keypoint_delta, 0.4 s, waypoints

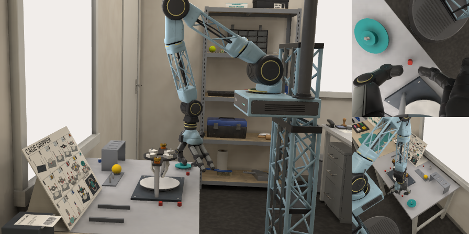R 76 524 1881, -1 100 1, 67 1 -74, 33, tips 0 -29 157, 30 125 157, 0 28 160, -30 125 157. Base. Camera 574, 0 15 99, 100 -3 0

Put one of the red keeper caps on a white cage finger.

R500500500504500496496500504t500501500i500500500m500495499r500499500 B500500500
